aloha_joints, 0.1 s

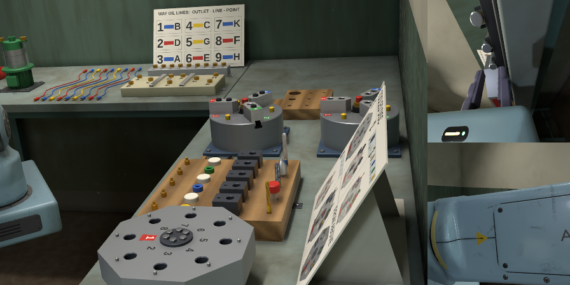R joints 101 70 -13 104 73 123 57, 40 -557 12, 77 -63 0, 0 -1 -100, 25. Torso joints 514. Base. Camera 13 -1426 622, 37 86 -35, 90 -43 -9
[1.766, 1.229, -0.226, 1.821, 1.266, 2.146, 1.002, 0.35, 0.514, 0.000, 0.000, 0.000]

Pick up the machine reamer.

[1.753, 1.230, -0.227, 1.818, 1.281, 2.141, 1.009, 0.35, 0.514, 0.000, 0.000, 0.000]
